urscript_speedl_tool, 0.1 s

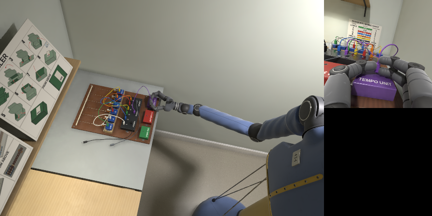R 96 1495 1051, -98 -10 17, 18 -15 97, 3, tips 0 -14 159, 15 11 160, -15 12 160. Base. Camera 1557, 10 83 55, 99 -12 0

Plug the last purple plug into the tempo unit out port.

speedl(in_tool([0.000, 0.000, 0.000, 0.00, 0.00, 0.00]), a=5)
rq_move(255)
set_thumb([0.000, -0.031, 0.010])
set_index([0.000, 0.030, 0.010])
set_middle([0.000, 0.040, 0.011])
set_base([0.000, 0.000, 0.00])
